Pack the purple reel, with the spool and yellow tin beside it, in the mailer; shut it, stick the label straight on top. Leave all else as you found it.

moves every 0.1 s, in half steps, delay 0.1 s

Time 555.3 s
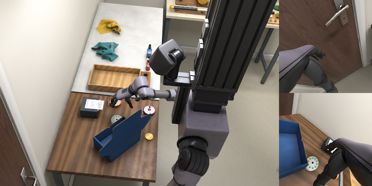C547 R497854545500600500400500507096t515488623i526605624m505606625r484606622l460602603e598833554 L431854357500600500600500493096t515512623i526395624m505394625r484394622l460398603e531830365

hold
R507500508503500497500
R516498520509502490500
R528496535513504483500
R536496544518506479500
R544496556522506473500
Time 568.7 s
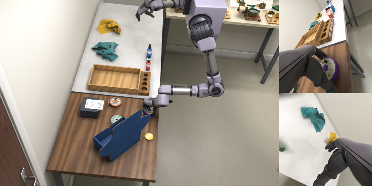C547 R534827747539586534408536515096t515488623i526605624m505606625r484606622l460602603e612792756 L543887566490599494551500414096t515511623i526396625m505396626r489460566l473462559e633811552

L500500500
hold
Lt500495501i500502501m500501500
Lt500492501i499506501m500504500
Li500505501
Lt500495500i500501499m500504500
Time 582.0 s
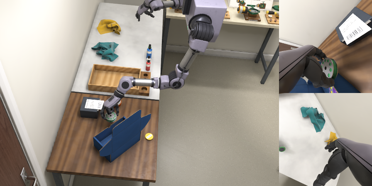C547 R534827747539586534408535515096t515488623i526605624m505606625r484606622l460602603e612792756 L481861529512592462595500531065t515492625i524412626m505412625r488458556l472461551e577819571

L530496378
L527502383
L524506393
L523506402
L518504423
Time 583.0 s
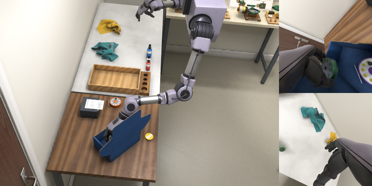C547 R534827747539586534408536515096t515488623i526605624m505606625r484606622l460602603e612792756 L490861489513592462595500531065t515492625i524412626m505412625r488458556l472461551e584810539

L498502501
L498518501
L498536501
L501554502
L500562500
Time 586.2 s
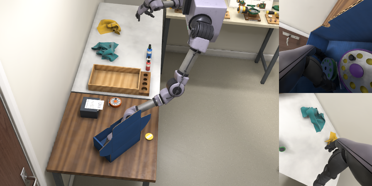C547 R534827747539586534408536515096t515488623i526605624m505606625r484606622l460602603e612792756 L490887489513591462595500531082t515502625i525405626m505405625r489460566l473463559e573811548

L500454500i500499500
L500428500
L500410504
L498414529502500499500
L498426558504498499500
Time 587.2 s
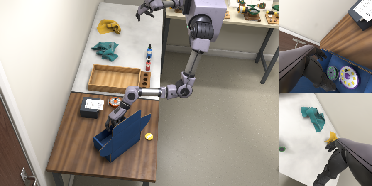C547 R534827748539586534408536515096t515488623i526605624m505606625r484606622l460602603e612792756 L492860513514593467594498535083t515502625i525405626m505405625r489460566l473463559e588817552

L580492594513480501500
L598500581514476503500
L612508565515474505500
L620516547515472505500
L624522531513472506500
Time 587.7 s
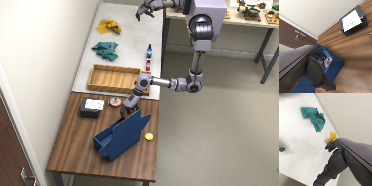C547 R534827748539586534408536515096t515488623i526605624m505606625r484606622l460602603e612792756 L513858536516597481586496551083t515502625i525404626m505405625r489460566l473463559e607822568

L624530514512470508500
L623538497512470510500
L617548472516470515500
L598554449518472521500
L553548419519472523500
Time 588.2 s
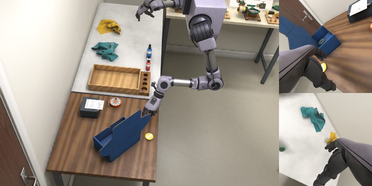C547 R534827748539586534408536515096t515488623i526605624m505606625r484606622l460602603e612792756 L545867539509599496570496571083t515502625i525404626m505404625r489460566l473463559e639813565

L505536398517472524500
L469516392512474521500
L457502407506480517500
L457492430503484514500
L466490449502488510500
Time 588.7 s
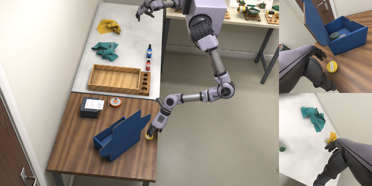C547 R534827747539586534408536515096t515488623i526605624m505606625r484606622l460602603e612792756 L546874516490599509553498585083t515502625i525404626m505404625r489460566l473463559e642799536

L481492473
hold
L500500500
hold
L500502500t500499500i500501500m500502500
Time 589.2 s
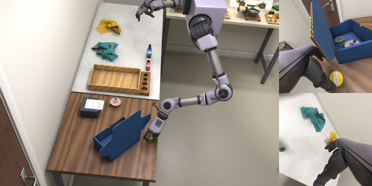C547 R534827747539586534408536515096t515488623i526605624m505606625r484606622l460602603e612792756 L541873509485598509549500587083t515502625i525404626m505404625r489460566l473463559e638797530

L499514509t500496500i500505500m500505500
L499528515
L501542519t500499500i500501500m500501500
L502548516t500494500i500502500m500503499r500500499
L500546513t500500499i500501500m500501500r500500501
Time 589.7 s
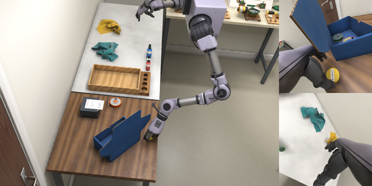C547 R534827747539586534408536515096t515488623i526605624m505606625r484606622l460602603e612792756 L541879511485599509549500587075t515499625i525408626m505409625r489460566l473463559e637802536

L499538509t500498500m500502500r500499500
L500530504t500501500m500499500r500500501
L501524502m500499500
L500514500t500501500
Lr500500499
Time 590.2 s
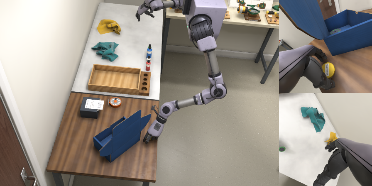C547 R534827747539586534408536515096t515488623i526605624m505606625r484606622l460602603e612792756 L541888513485599509549500587072t515497624i524410625m505410625r489460567l473463559e635807544

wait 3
Lt500499500i500501500m500502500
Lt500495500i500505500m500505500
Lm500505500
Lt500495500i500505500m500505500
Lt500496500i500505500m500505500
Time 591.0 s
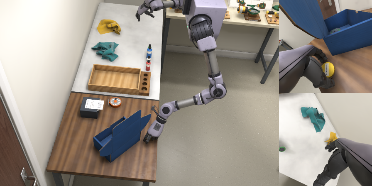C547 R534827747539586534408536515096t515488623i526605624m505606625r484606622l460602603e612792756 L541888513485599509549500587064t515493624i524414625m505414625r489460566l473463559e634808544

Lt500496500i500505500m500505500
Lt500496500i500505500m500505500
Lt500496500i500505500m500505500
Lt500496500i500505500m500505500
Lt500496500i500505500m500505500
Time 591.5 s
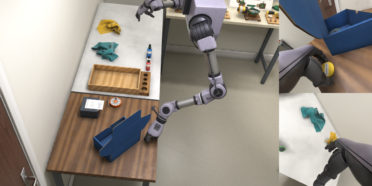C547 R534827747539586534408536515096t515488623i526605624m505606625r484606622l460602603e612792756 L541888513485599509549500587050t515487624i523422625m505422625r489460566l473463559e634808544

Lt500496500i500505500m500505500
Lt500499500i500501500m500501500
Lt501491499i500503499m500503499r500500499
Lt501482498i499507499m500506498r500500497l500500498
Lt502477496i499510498m500510497
Lr500500497l500500497
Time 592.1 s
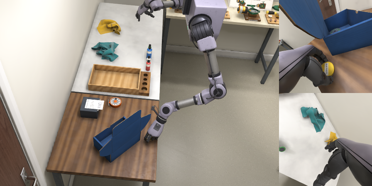C547 R534827747539586534408536515096t515488623i526605624m505606625r484606622l460602603e612792756 L541888513485599509549500587045t515484625i523425625m505425625r489460564l473463558e634808544

Lt502478496i499513498m500512497r500500497
Ll500500498
Lr500500497l500500498
L501498502
L501488508t502477495r500499497l500499498
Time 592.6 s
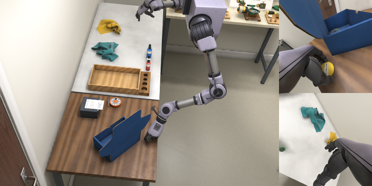C547 R534827747539586534408536515096t515488623i526605624m505606625r484606622l460602603e612792756 L541888513485599509549500587044t515484625i523426626m505425625r489460559l473463554e634808544

L501480519
L497480537500498500500
L492484558r500499499l500499498
L478478579500496500500
L463468584500496500500
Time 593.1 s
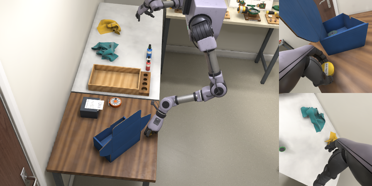C547 R534827747539586534408536515096t515488623i526605624m505606625r484606622l460602603e612792756 L540884522485599508548500588044t515484624i523426626m505425625r488458557l473461552e636809549

L441448577500496500500
L425432557500496500500r500499499l500499500
L413420526500496500500
L409420497500496500500
L406430464500496500500
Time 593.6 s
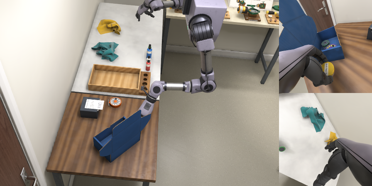C547 R534827748539586534408535515096t515488623i526605624m505606625r484606622l460602603e612792756 L523868537484598508544500590044t515484624i523426626m505425625r488457556l472460551e625818566

L404446442500496500500
L402468425
L406486418500498500500
L406498413
L409504414
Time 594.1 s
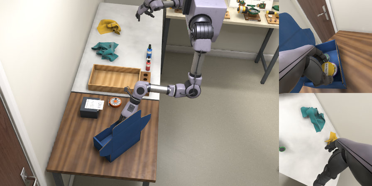C547 R534827747539586534408535515096t515488623i526605624m505606625r484606622l460602603e612792756 L498859520485599508542499591044t515484624i523426626m505425625r488457556l472460551e600818553

L418508422
L428510431498498501500
L444510446
L458508460
L476506477
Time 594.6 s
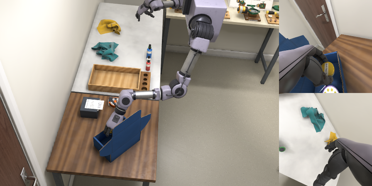C547 R534827747539586534408535515096t515488623i526605624m505606625r484606622l460602603e612792756 L480861502485599508541499591044t515484624i523426626m505425625r488457556l472460551e577812546

hold
hold
hold
L498518501
L497538499
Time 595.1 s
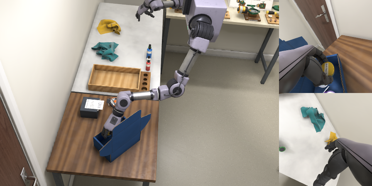C547 R534827747539586534408536515096t515488623i526605624m505606625r484606622l460602603e612792756 L478861500484599507541500591044t515484624i523426626m505425625r488457556l472460551e573811546

L498556501
L498562501
L501568502
L500566500
L500558500
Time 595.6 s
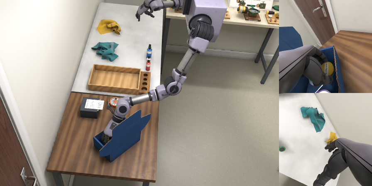C547 R534827747539586534408536515096t515488623i526605624m505606625r484606622l460602603e612792756 L477877500485599507541500591044t515484624i523426626m505425625r488457556l472460551e569811550

L500550500
L500538500
L500528500
L500514500
L500504500
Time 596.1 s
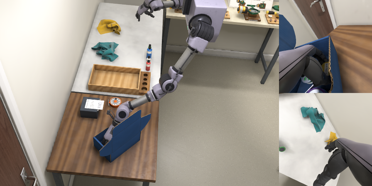C547 R534827747539586534408536515096t515488623i526605624m505606625r484606622l460602603e612792756 L477887500485599507541500591044t515484624i523426626m505425625r488457556l472460551e563809553

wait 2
Lt501483497i499509498m500509498
Lt500494499i500503499m500503499
Lt500501500i500499500m500499500
hold
Li500499500m500499500
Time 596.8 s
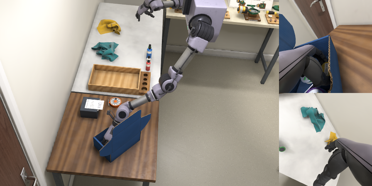C547 R534827747539586534408536515096t515488623i526605624m505606625r484606622l460602603e612792756 L477887500484599507541500591046t515486624i523425625m505424625r488457556l472460551e562809553

Lt501500500i500499500m500499500
Lt500502500i500497500m500497500
Lt500506500i501493500m500493500r500501503l500501502
Lt500506500i501492500m500493500r500501505l500501504
Lt500503500r500501505l501502505
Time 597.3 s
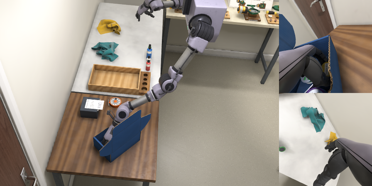C547 R534827747539586534408536515096t515488623i526605624m505606625r484606622l460602603e612792756 L477887500484599507541500591054t515489624i523420626m505420626r488457556l472460552e562809553

Li500498500r500501506l500501505
Lr500501505l500501504
Lr500501504
Lr500501502
Ll500500501
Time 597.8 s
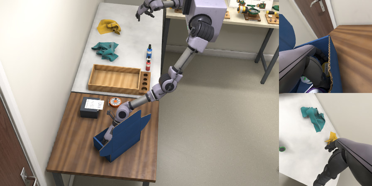C547 R534827747539586534408536515096t515488623i526605624m505606625r484606622l460602603e612792756 L477887500484599507541500591062t515492624i524415626m505416625r489459565l473463559e562809553

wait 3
Rr501492501l500499501
Rr503462496l504480506
Rr505438470l511449497
Rr504448450l512439470
Rr501475455l507461452
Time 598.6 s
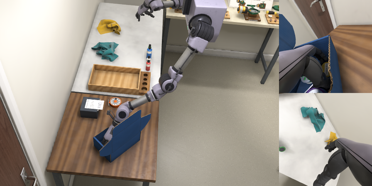C547 R534827747539586534408536515096t515488623i526605624m505606625r488551604l469562606e612792756 L477887500484599507541500591062t515492624i524415626m505416625r489460566l473463560e562809553

Rr500496475l502487464
hold
Rr500500496l500500496
R497504497496500501500t500503501i500497501m500497500r500500498l500501497 L500488500
R490510495488502502500t500507501i499493501m500493500 L500466500
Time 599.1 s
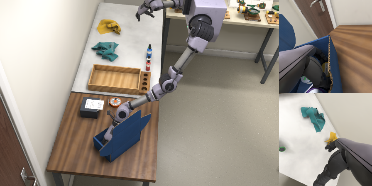C547 R534827747539586534408535515096t515488623i526605624m505606625r489540567l473537561e612792756 L477887500484599507541500591062t515492624i524415626m505416625r489460566l473463560e562809553

R483516487480504503500t500509501i499491501m500490500 L500438500
R475518479472504504500t500510500i499490500m500489500 L500414500
R472518464461504504500t500510500i499491500m500489500 L504400505505506502500
R471514455455506504500t500511500i499490500m500490500 L508398523515516505500
R474508446453506505500t500511500i499490500m500490500 L518404544523528511500
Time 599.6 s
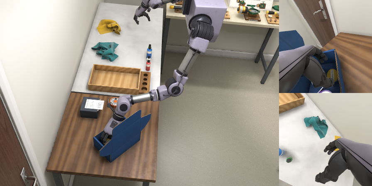C547 R528832741537592511407536509073t515502624i524590626m505591625r489540566l473537560e610782764 L478868501483598510543499590062t515492624i524415626m505416625r489460566l473463560e572811548

R475506439452506507500t500506500i499491500m500495500 L527410561529540515500
R480500433450506508500t500505500i500497500m500495500 L537414576533550515500
R481496432451504505500t500504500i500497500m500496500 L541418583535552515500
R484492429452504507500t500507500i500497500r500500499l500500499 L544414584535552515500
R486490426450506508500t499500500i500499500m500499500 L546414583537552514500
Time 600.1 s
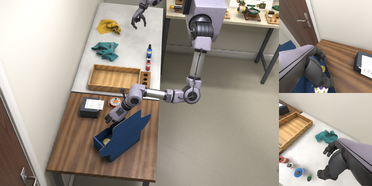C547 R523832723533590471406534498053t515513624i524580626m505581625r489540566l473537560e606771770 L486845520481589541574486566062t515492624i524415626m505416625r489460566l473463560e593807530

R493486428450506510500t500501500i500498500m500498500 L544414586538550511500
R493482424448506510500t500499500i500500499m500499500 L541412583538548511500
R498480424448506510500r500500501 L536412580536544512500
R499478423449508512500i500501500l500500501 L535410579536542510500
R505476426452510514500 L534410581532538512500
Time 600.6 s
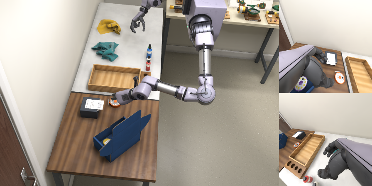C547 R521827703523570432403523491050t515514624i523579625m505579625r489540566l473537559e608773770 L497822543496571571595481524062t515492624i524415626m505416625r489460566l473463560e604779505

R507474427452512514500 L533410584530536512500
R510472430452514514500 L536412587527532516500
R511470436456514514500 L538416586523528517500
R513470444460514513500 L542424585518522515500
R514474452466514511500 L542436578514518514500
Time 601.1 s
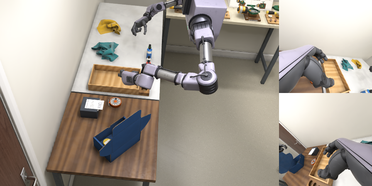C547 R522818684507538408400507495050t515514624i523579625m505579625r489540566l473537560e617784762 L508800567512554583599492491062t515492624i524415626m505416625r489460566l473463560e597745494

R512478464472512510500 L539450565509512512500
R512482470477512508500 L535462553505510509500
R508486480485508506500 L523476534
L510490516
L501498502501500502500
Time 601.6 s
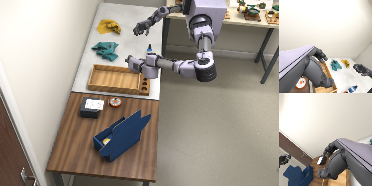C547 R525813676496519402400500504050t515514624i523579625m505579625r489540566l473537560e626792752 L517789581516550585598499482062t515492624i524415626m505416625r489460566l473463560e591726495

hold
hold
hold
B499501499
B499505498
B498511495
